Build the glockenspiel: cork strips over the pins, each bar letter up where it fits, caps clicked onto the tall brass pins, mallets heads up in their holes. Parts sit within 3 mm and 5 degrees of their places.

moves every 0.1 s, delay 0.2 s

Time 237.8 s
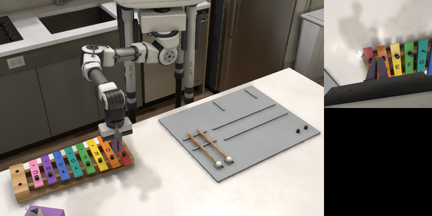C535 R461730512499600499409499458012e427678596

R557500516
R557500516
R557500516500500500500
R557500516
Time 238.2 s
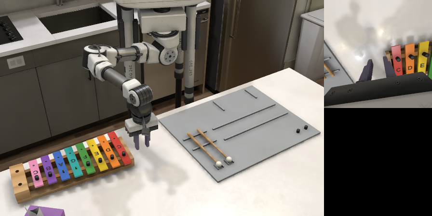C535 R484730519500600500409500458029e431676591

R557500516e520498478
R557500516
R557501516
R556500516
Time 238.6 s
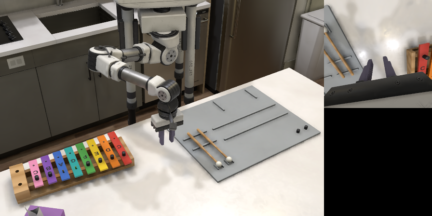C535 R507730525499600500409500458029e438674583

R557500516499500499500
R557500516
R557500516
R557500516
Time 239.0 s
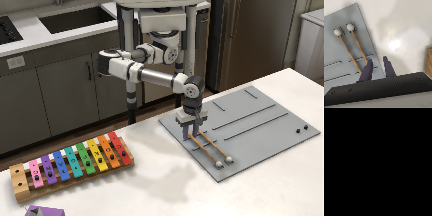C535 R530730532500600500409500458029e450672573

R557500516
R556500516
R556500516
R557500516
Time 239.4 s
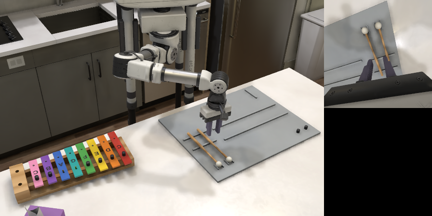C535 R553730538500600500409500458029e466670564

R557500516
R557500516
R557500516
R557500516
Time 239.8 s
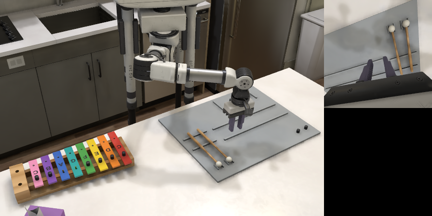C535 R575730545500600501409500458029e486669558

R557499516
R556499516
R556500517499500499500
R556500517
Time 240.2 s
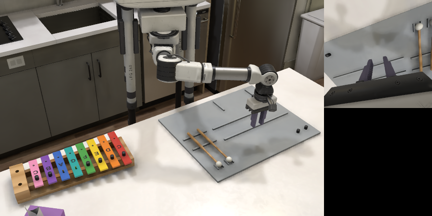C535 R598730552500600501409500458029e509669557

R557499517
R557500516
R556501516
R550504514
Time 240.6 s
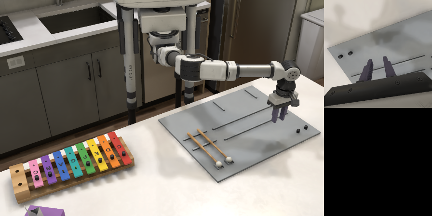C535 R621730558500600501409500458029e531671561

R543510512
R530519508
R518526505
R508526501
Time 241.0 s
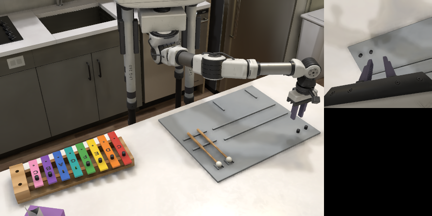C535 R641732564499600501409500458029e552675570

R503522500
R500516499
R499511500
R500505500
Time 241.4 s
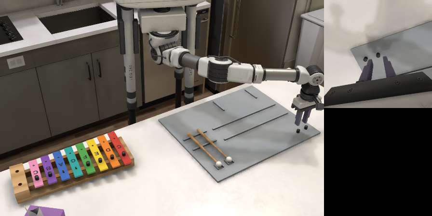C535 R647742565500600501409500458029e557681573

hold
hold
hold
R500506500499499500496
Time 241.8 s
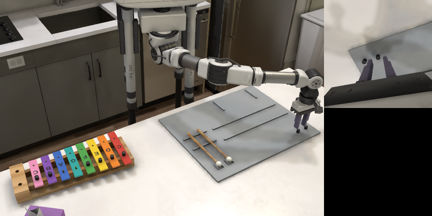C535 R646745565500600500409500458029e556682572

R500511500
R500515500
R500514499
R500512499
R500508499
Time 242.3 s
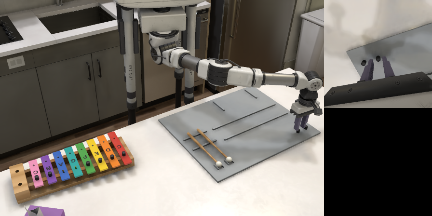C535 R646748565500600500410500457025e557683572

R500505500
R500504500
hold
hold
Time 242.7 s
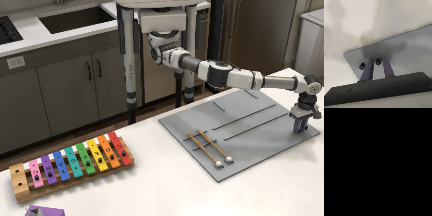C535 R646752565500600500410500457025e557685572

R499500500500500500474
hold
R500500500
hold
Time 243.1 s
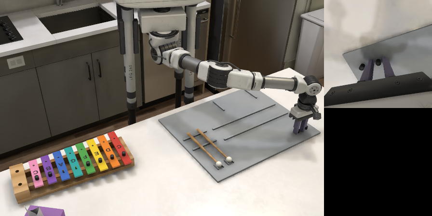C535 R646753565500600500410500457025e557686572

hold
hold
R500498500
R500492500
R500485500
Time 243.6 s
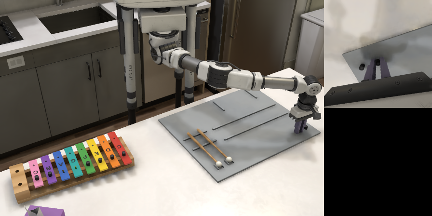C535 R646753565500600500410500457013e557686572

R500482500
R500482500
R500486500
R500491500
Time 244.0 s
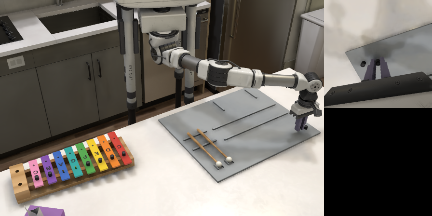C535 R646748565500600500410500457013e556683572

R500496500
hold
hold
R499491500
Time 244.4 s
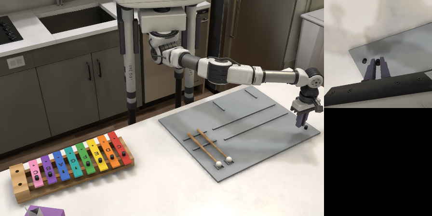C535 R646744565500600500410500457013e556681572

R497482499
R489471497
R479468494
R465473489
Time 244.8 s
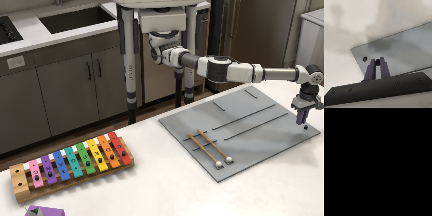C535 R646739565500600499410500457013e556679572

R452484486
R445494484501501501500
R444498484e445496478
R444501484
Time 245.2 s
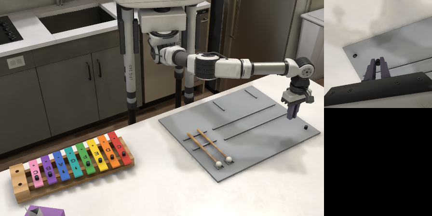C535 R630730561501600499410500457013e543672566

R443501483
R443501483
R443501483
R444501484
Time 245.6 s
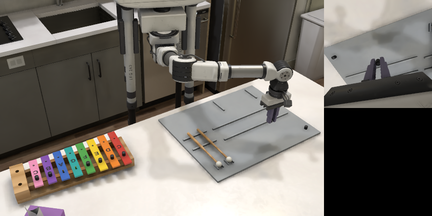C535 R608729554500600499409500458013e520670558

R444500483
R444500484
R443500484
R443500484501500501500
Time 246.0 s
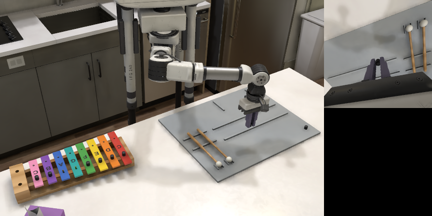C535 R585729547500600499409500458013e498669557

R444500483
R444501483
R444500484e453506516
R444500484
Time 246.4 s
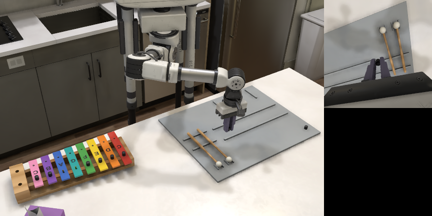C535 R562729541500600500409500458013e477669561

R444500484
R444501483
R444500483
R444500484
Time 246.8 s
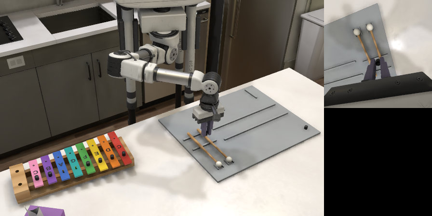C535 R540730534500600499409500458013e459671568

R443500484501500500500
R443500484
R444500484
R445500484
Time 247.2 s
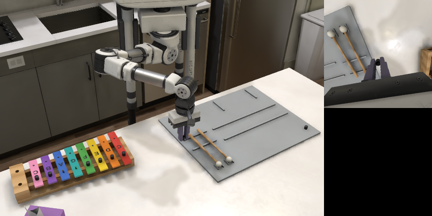C535 R517730527500600500409500458013e444672578

R444500484
R444500483
R444500484
R444500484
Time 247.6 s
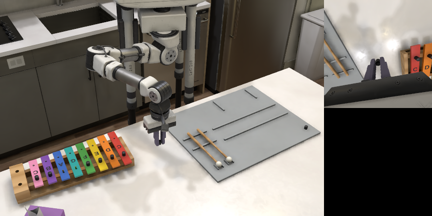C535 R495730521501600500409500458013e435674587

R444500484
R444500484
R444500484
R443499484
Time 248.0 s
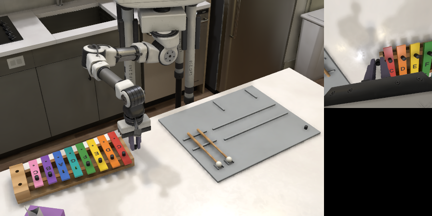C535 R472730514501600500409500458013e429676593

R444499483
R445499484
R446500484
R450500485
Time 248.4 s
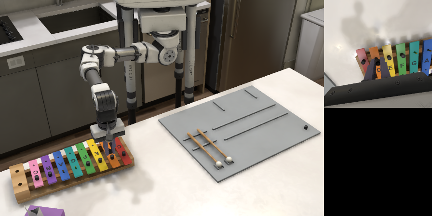C535 R449729508501600500409500458013e428678595

R455500486
R461502488
R468504490
R478510494
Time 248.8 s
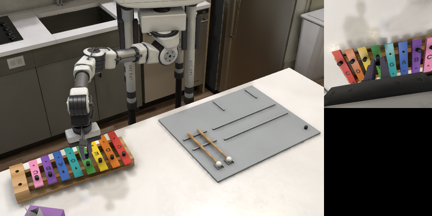C535 R429730502500600500409500458013e429679592

R487514496
R494514498
R498509499
R499504500
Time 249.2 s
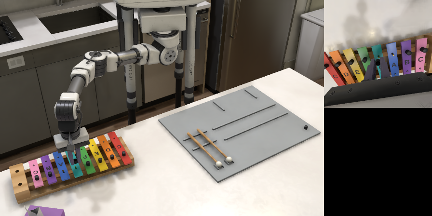C535 R421734499500600500409500458013e431681589

R500501500
hold
hold
R500501500
R500503500
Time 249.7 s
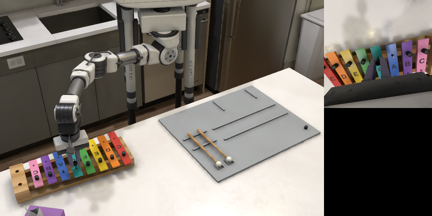C535 R421736499500600499409500458013e431683589

R500505499
R500506499
R500506500
R500507500
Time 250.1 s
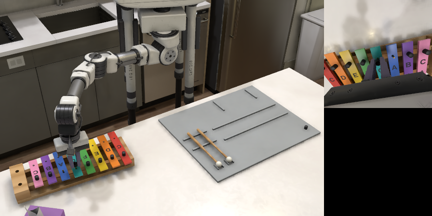C535 R421737499500600499409500458013e431683589

R500507500
R500507500
R500506500
R500506500
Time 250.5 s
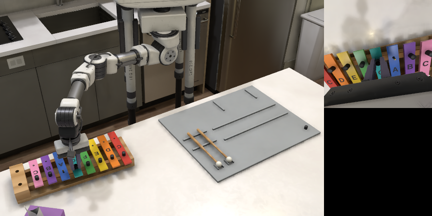C535 R421740499500600500409500458013e431684589

R500509500
R500511500
R500512500
R501512500
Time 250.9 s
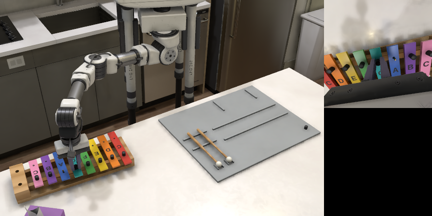C535 R421740499500600499409499458013e430685589

R500501499
hold
hold
hold
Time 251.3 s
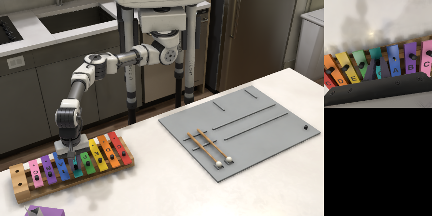C535 R421740499500600500409500458013e430685589

hold
hold
R501500500500500500511
hold
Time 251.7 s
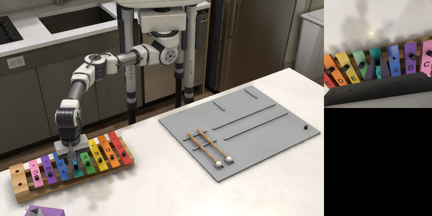C535 R421740499500600500409500458013e431685589

hold
R500500500
R500496500
R501488500
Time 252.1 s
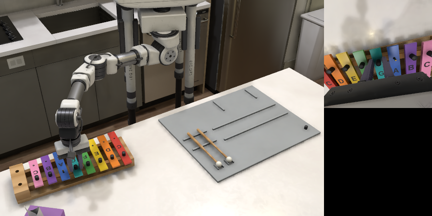C535 R421740499500600500409500458024e430685589

R508479502
R520474506
R534476511500500500503
R546486514
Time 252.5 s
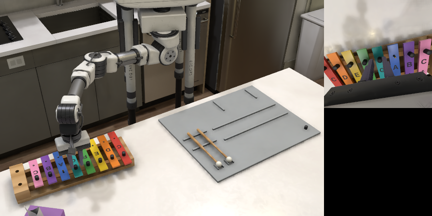C535 R423735500500600500409500458024e431683589

R553496516500500500504
R557500517
R557500518501500499505
R557500517
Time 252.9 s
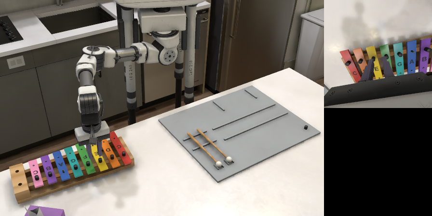C535 R442730505500600499409499458026e428678594

R557501517
R557501517500500500500
R557500517
R557500517
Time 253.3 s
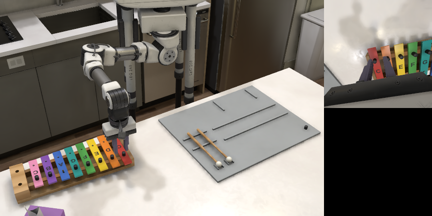C535 R465730513500600500409500458029e428676595

R557500517
R557501517
R557500517
R557500517
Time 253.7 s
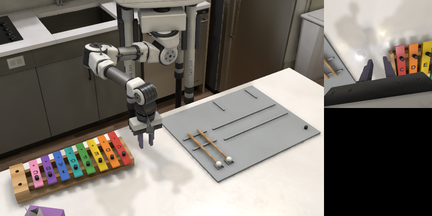C535 R488729520500600500409500458029e431674591

R557500517
R557500517
R557500517
R557500517e528498476
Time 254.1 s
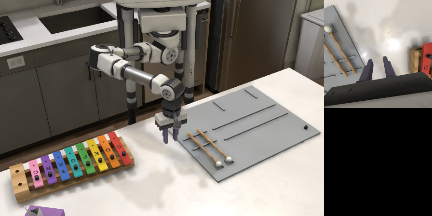C535 R510730527500600500409500458029e439671584

R557501517e531500475
R557500517499500499500
R557500517
R557500517
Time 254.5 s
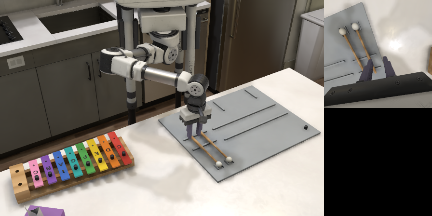C535 R533730534500600500409500458029e450670574

R557500517
R557500517
R557499517
R557500517
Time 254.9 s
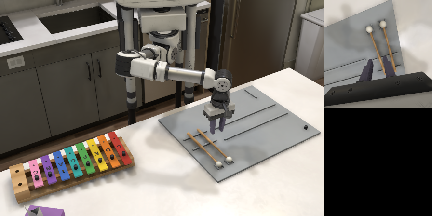C535 R556730541500600500409500458029e467668565

R557500517
R557500518
R557499518
R557500517
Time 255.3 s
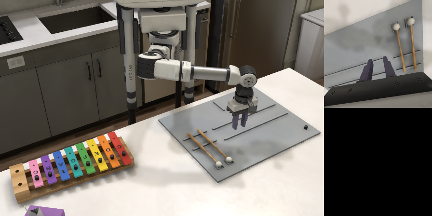C535 R579730548500600500409500458029e487667559

R557500517
R556500517
R556499518
R557499518499500499500
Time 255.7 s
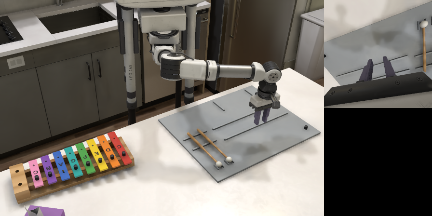C535 R602730555500600501409500458029e509668557

R557500518
R557500517
R557499517
R556499517
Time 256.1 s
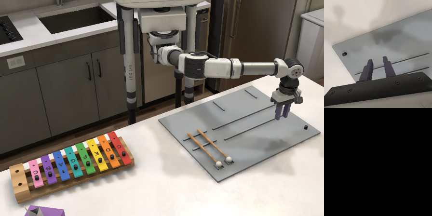C535 R625730562500600500409500458029e532670562

R554501517
R549506515
R539513512
R526522507
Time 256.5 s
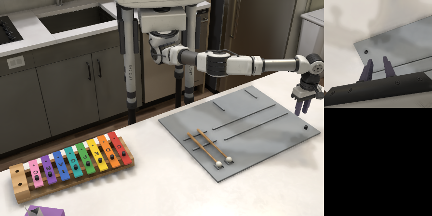C535 R647730569499600500409500458029e555673573

R514527502
R506526500
R501520500
R500513500
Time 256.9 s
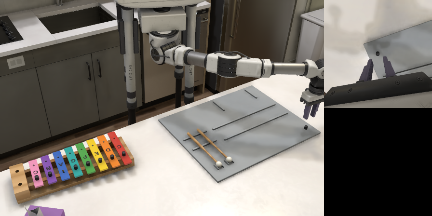C535 R657739572499600500409500458029e567680582

R500508499
hold
hold
hold
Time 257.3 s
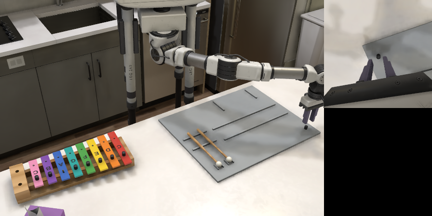C535 R657744572500600500409500458029e567683582

R499506500500499500497
R499512499
R499517499
R500516499
R500513500
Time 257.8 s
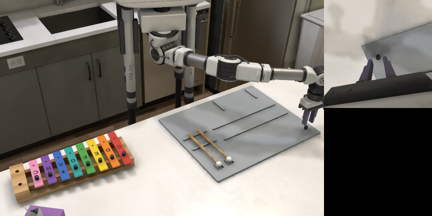C535 R657746571500600500410500457029e567684581

R500509500
R500505500
R500503500
R500502500
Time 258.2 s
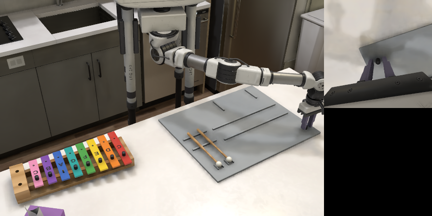C535 R657752571500600500409500457026e567687581

hold
hold
R500500500500500500474
hold
